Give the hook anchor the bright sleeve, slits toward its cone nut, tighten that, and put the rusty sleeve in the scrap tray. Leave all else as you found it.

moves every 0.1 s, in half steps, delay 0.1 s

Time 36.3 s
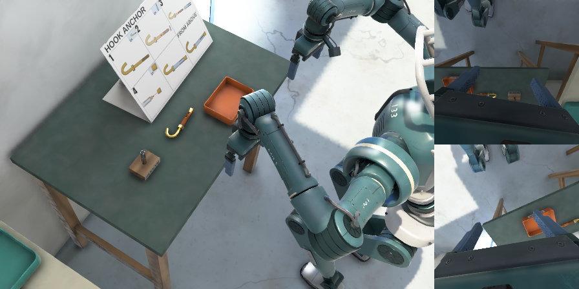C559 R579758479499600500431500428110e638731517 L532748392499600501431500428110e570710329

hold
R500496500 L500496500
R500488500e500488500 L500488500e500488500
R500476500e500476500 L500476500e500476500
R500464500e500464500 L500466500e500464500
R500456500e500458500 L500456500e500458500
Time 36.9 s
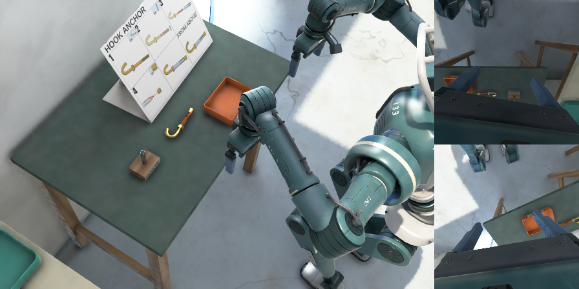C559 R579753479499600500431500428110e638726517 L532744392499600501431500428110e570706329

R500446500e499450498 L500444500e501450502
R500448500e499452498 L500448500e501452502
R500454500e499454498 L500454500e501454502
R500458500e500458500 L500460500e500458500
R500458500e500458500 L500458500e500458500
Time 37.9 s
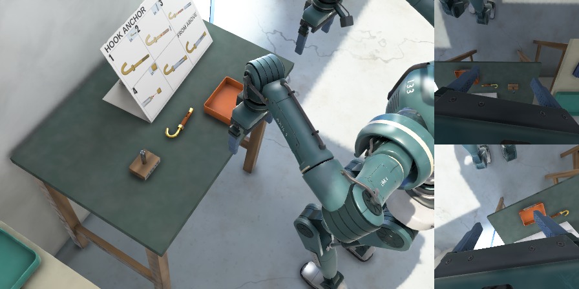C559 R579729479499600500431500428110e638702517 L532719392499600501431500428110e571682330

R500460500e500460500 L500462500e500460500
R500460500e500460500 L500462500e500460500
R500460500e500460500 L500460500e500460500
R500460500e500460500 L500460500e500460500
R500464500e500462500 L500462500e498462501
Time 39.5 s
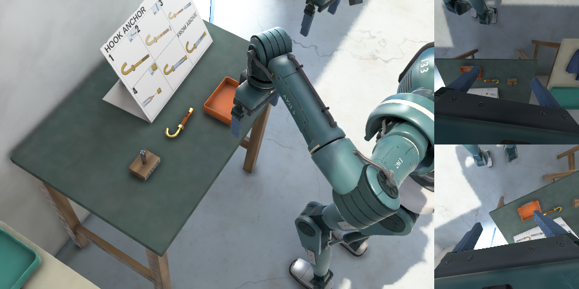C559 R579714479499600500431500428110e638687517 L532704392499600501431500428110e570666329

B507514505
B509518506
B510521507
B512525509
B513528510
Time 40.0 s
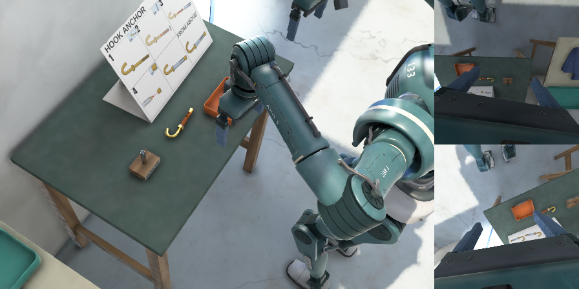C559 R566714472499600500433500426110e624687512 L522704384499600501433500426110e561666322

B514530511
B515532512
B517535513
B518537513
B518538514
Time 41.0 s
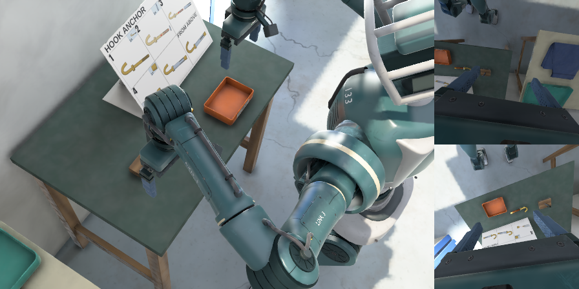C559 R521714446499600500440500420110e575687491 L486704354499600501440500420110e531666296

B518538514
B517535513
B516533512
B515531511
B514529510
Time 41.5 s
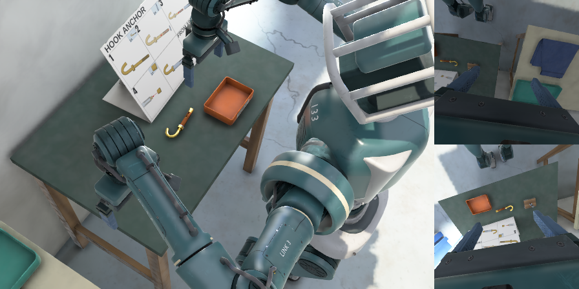C559 R501714432499600500444500417110e552687480 L469704338499600501444500417110e518666283

B512526509
B510523508
B509519507
B508515506
B506511504
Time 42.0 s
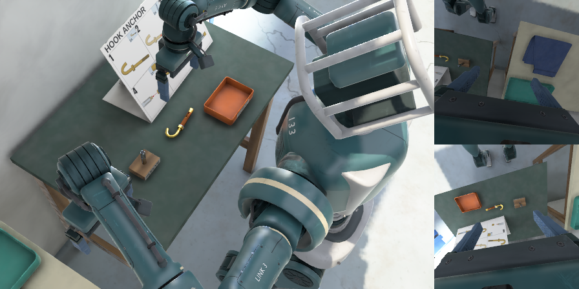C559 R488714422499600500446500416110e538687472 L460704328499600501447500415110e510666274

B504508503
hold
hold
hold
hold
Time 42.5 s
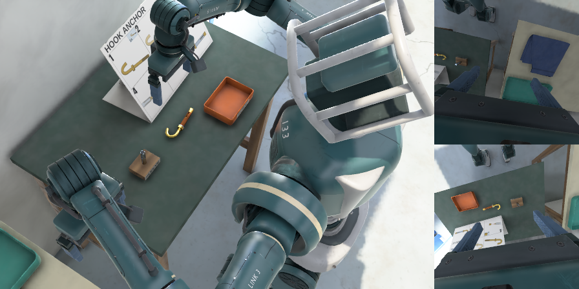C559 R486714421499600500447500415110e536687470 L458704326499600501447500415110e508666273

hold
hold
E488502
E462507
E429513
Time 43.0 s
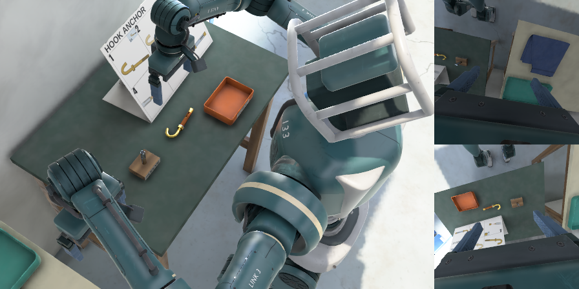C559 R486714421499600500447500415110e536687470 L458704326499600501447500415110e508666273

E399518
E384520
E386520
E408516
E442510
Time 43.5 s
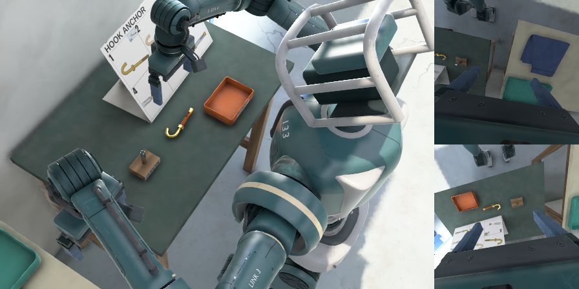C559 R486714421499600500447500415110e536687470 L458704326499600501447500415110e508666273

hold
hold
hold
hold
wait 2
L497528500500502500460
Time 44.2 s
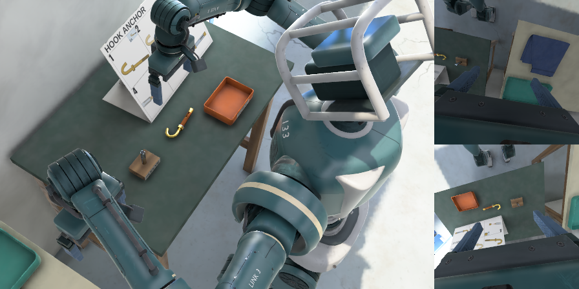C559 R486714421499600500447500415110e536687470 L458704326499600501447500415110e508666273

L494558500500502500460
L490584498500502500460
L489598500500504500460
L487608501500504500460
L487612501500504500460e485544489
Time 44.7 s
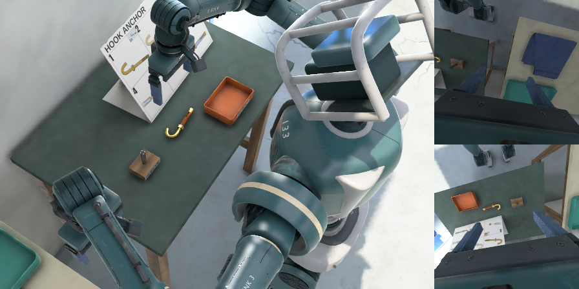C559 R486714421499600500447500415110e536687470 L456721326499600500445500416083e505675270

L487612498500504500466e486536494
L487612498500504500500
L489610500501504501500
L489612502501504501500
L491606505503504500500
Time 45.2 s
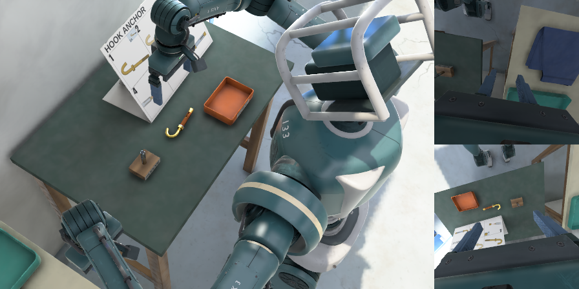C559 R486714421499600500447500415110e536687470 L452754326499600501442500419040e499689268

L497598511507504499500
L510574532517504498500
R501504501500502500460 L528552553529504493500
R501524510500510500460e509496513 L542526575540504490500
R502550520500522500460e522488526 L552508588549504488500
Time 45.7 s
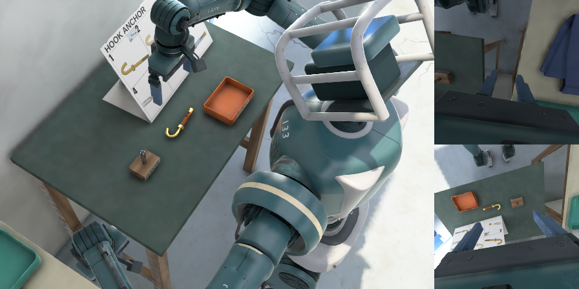C559 R486715421499600500446500416101e537686471 L455774335504599516439515422040e496697268

R503574530500534500460e524502535 L557498594551504488500
R503590535500540500462e521528538 L560496597554504488500
R503600538499544499500e517544536 L558494596554504488500
R503602538499546499500e517550533 L558494596554504488500
R503604538500546500500e521546532 L558492596554504488500
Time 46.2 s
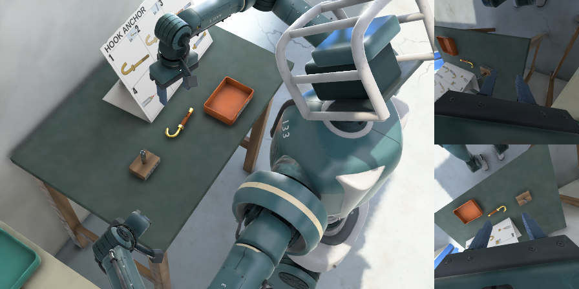C559 R487737430500600500421500439056e542693481 L470774360515579559440555442040e496700268

R504602537500546500500e520548528 L557492594554504488500
R504602540500546500500e519558526 L557492591554502488500
R504602540500546500500e519564521 L557492591554502488500
R503604538500546500500 L556492590554502491500e511618517
R503602538500546500500 L556490587554502491500e537648526
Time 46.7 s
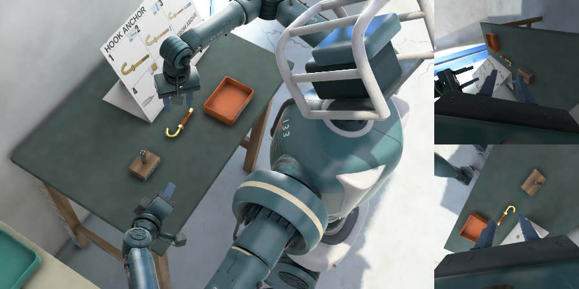C559 R488765440500600500403500478049e547708487 L486773385524540589445581478040e495723272

R503600538501546501500 L555488586554500491500e568666538
R506604538500546500500 L556490584554500491500e594676558
R503594538500548500500 L553488581553500489500e603658576
R503586538500548500500 L551490576550500489500
R503570533500544500500 L544492565543498493500
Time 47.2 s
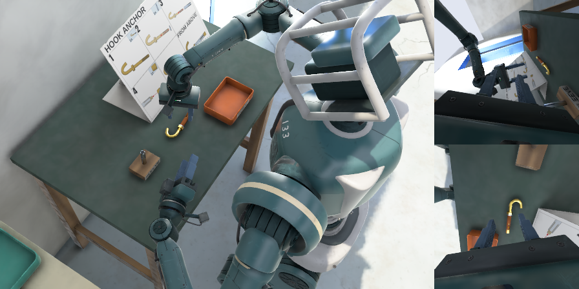C559 R488791451500600500402500521049e551721488 L500770407526491596453586521040e517764288

R502552526500536500500 L533494551533498494500
R499528514501520501500 L519496529519500496500
R500510506501508501500 L507498510
hold
hold
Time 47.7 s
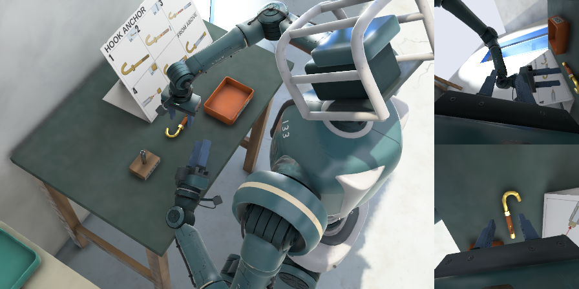C559 R488800456500600500409500542049e552724488 L506769416525471592455581538040e525773298

R500514500500498500488
R500528503
R500540503
R499540501
R499534501
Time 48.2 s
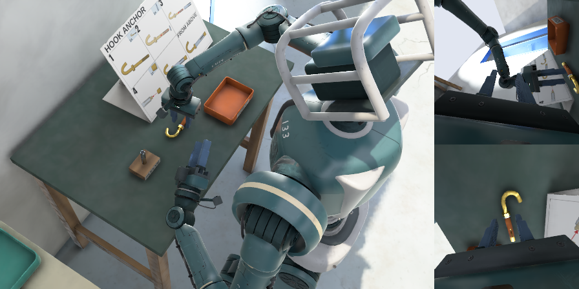C559 R488807456500600500409500542037e552728486 L506769416525471592455581538040e525773298

R500524500
R500512500
hold
hold
R500500500500500500492
hold
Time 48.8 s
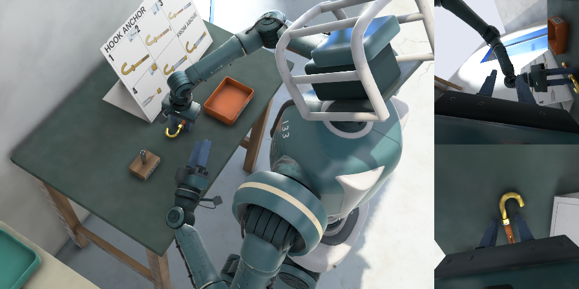C559 R488811456500600500409500541037e552730485 L506769416525471592455581537040e525772298

R500498500
hold
R500498500500500500470
hold
hold
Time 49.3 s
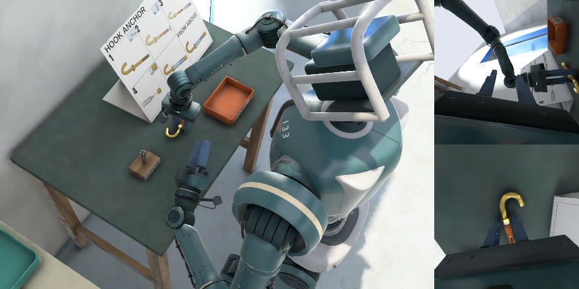C559 R488811456500600500409500541019e552730486 L506769416525471592455581537040e525772298

hold
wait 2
R501488499
R504474496501498499500
R509454492504498499500
R515438489506496497500
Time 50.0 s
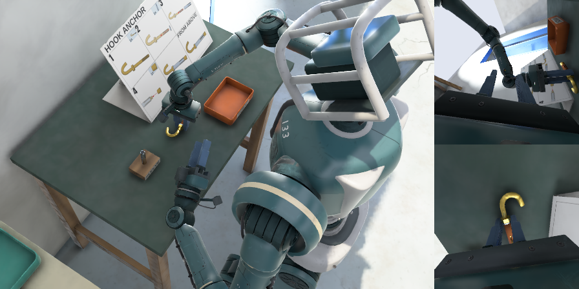C559 R489808456500600501409500541019e552728486 L506769416525471592455581537040e525773298

R523428481509494498500
R532422473513494496500
R541422468514492495500
R544422465516490494500
R545424464517490492500
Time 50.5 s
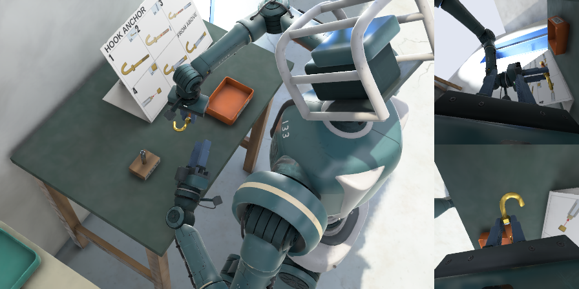C559 R496790450502599510407498536019e552718489 L506769416525471592455581538040e525773298

R547424462517490492500
R545424461517490492500
R543428463517492492500
R537438469514492492500
R528452477510494493500e484460485
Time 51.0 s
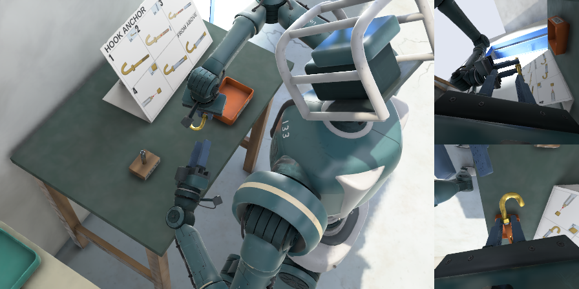C559 R509768439507596527404499527019e546705486 L506769416525471592455581538040e525773298

R516474488
hold
R501500499500500500500
hold
hold
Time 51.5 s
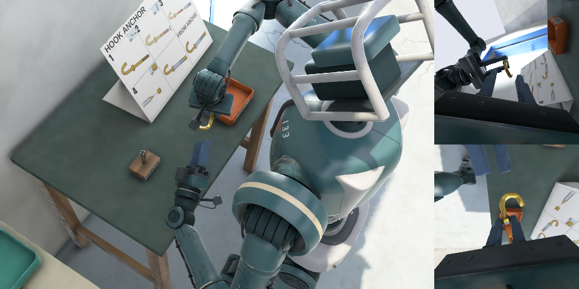C559 R512763437508595530403500525019e545702484 L506769416525471592455581537040e525772298

L503498506496504481496e505504506
L505496514490510463500
L506494521485516448500e497506514
L506490527485518443500e495508518
L509488533487516444500
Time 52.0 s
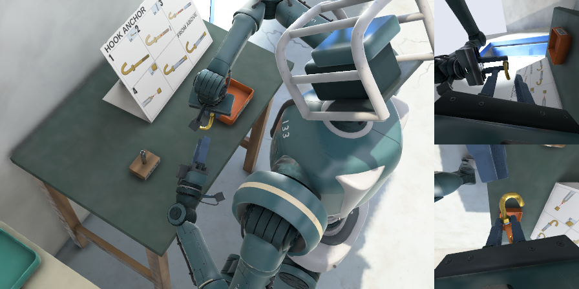C559 R512763437508595530403500525019e545702484 L507768420524471593484593533036e524774301

L510488534488514451500e486506521
L510488534490512466500e495510527
L510488534494508479500
L509490530496504487500
L506492521
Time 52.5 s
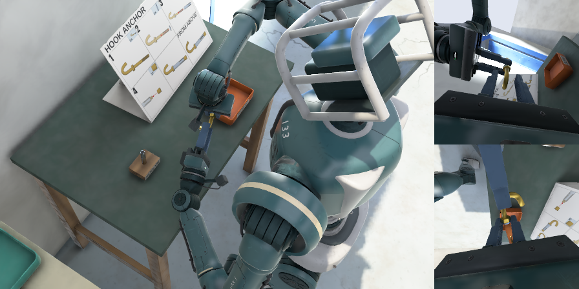C559 R512763437508595530403500525019e545702484 L509765429524471592519595525036e522776308

L504494513500500497500
hold
hold
hold
L503500506499500501484
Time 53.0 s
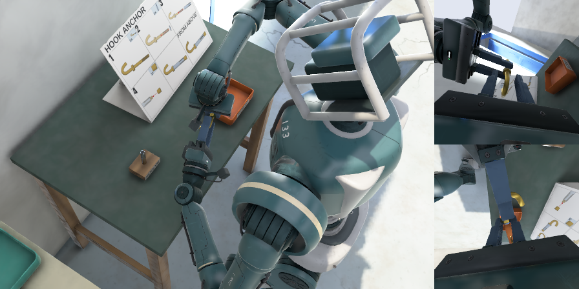C559 R512763437508595530403500525019e545702484 L510764431524470592521594525036e522776309

L504498513497500503500
L504498510
hold
hold
L500500500500500500480
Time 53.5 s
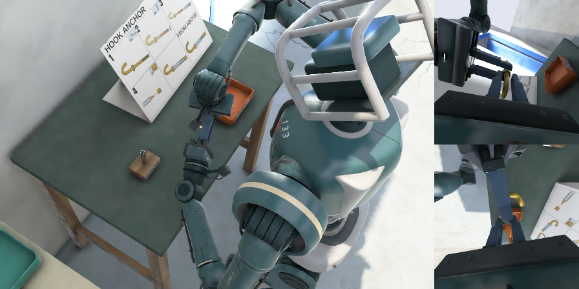C559 R512763437508595530403500525019e545702484 L511763433524472593520595524020e521776310

hold
hold
hold
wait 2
R500498500500500500515
R500498500500500500513
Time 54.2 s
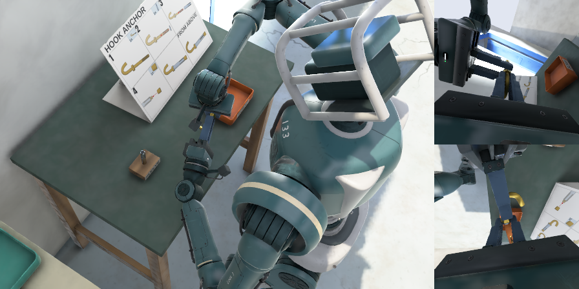C559 R512764437508595531403500525019e545702484 L511763433524472593520595524009e521776310

hold
hold
hold
hold
R499484501500500500504e500474497
R500468503499502501500e504452499
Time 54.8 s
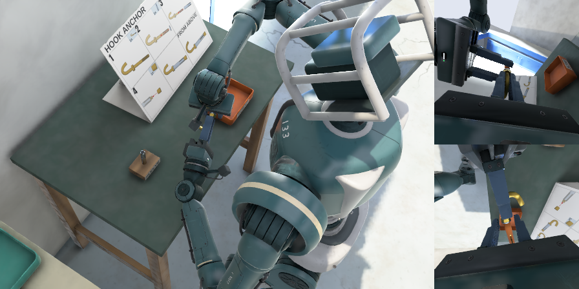C559 R512763437508595530403500525031e545700484 L511764433524472593520595523009e521776310

R501458507494512505500
R505460514488526511500 L500498500501500501500
R506472521480546516500 L500500500504496513500
R506484524471562519500 L500498500507492526500
R507490529464572517500 L500498500512486543500
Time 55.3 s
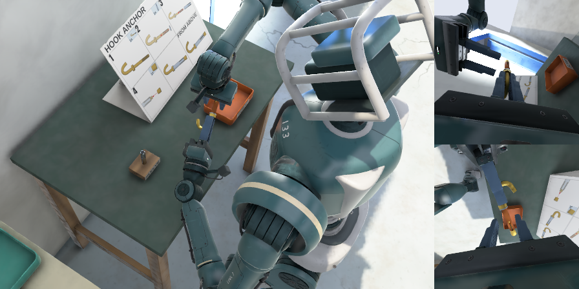C559 R513754440505598518413496549035e556695493 L510764433524472593513596525009e522777310

R507492529461576514500 L501498501516482556500
R507492529459580508500 L501498501516482561500e521506508
R509492527456580502500 L500498500516482561500
R509492530455578495500 L500498497517480563500
R509492530455576490500 L501498499517480563500
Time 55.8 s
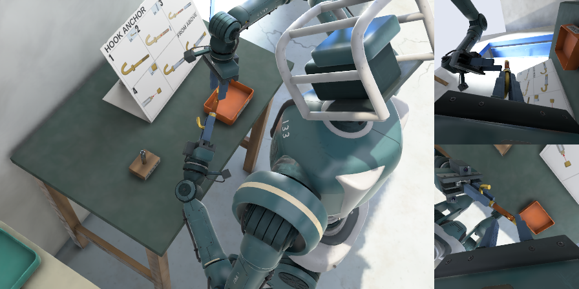C559 R514752447496598483460514590035e575701503 L511763433524472593465587535009e527778312

R507490529453574484500 L501496499517480563500e521506508
R507490529450572478500 L500498500516482561500
R506492527449568474500 L500498500516482561500
R507498526449566468500 L503498500517480563500
R506504521446562462500 L503498500517480563500
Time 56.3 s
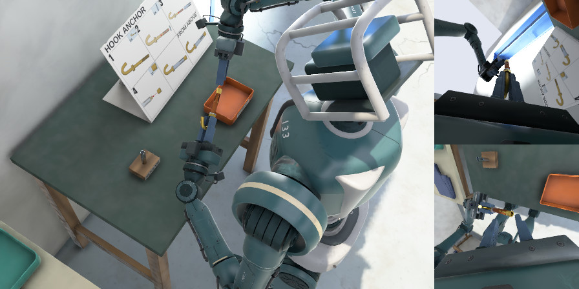C559 R517749455487583447527555579035e595708507 L511763433524472593419547535009e533780315

R505508520445558458500 L503500500517480563500
R505512520444552454500 L500500500517482563500
R506512519444546451500 L501500499516482561500
R506512519444540448500 L500498500516480561500e515500508
R504510519446536447500 L503498500517480560500
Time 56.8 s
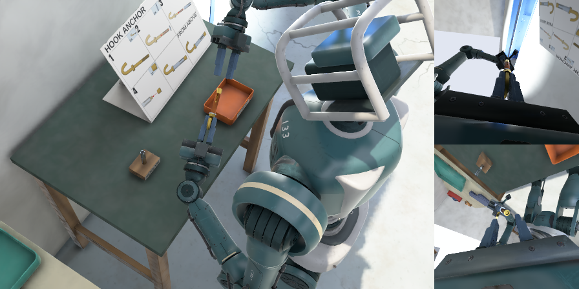C559 R518752461479552417582555513035e604715507 L511763433524472593404483520009e541781319

R504508516451526453500 L500500500514484550500
R504508513462518462500 L500500500508490536500
R503504506480510478500 L500498500506494519500
L500498500503498506500
hold
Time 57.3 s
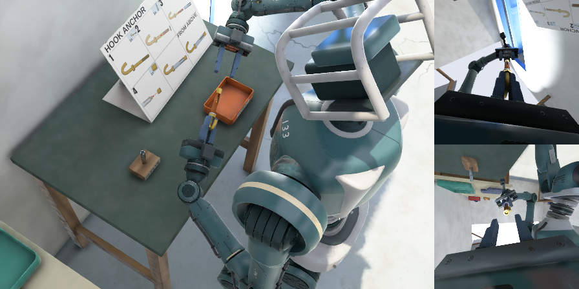C559 R519753465476529408595524482035e604718506 L511763433524472593414450507009e544781321

hold
R497502494494504481500
R496504487487512460500
R494506479484518441500
R493508474483522429500
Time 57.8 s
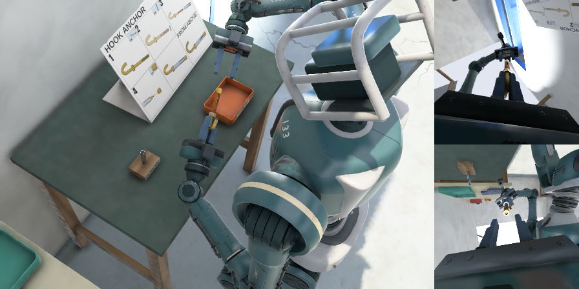C559 R519754463476529407597510478035e604718506 L511763433524472593413450507009e543781320

R493508471481524420500e484484504
R493510471479524418500
R491508470479524421500
R493508471482524424500
R494508476484520436500
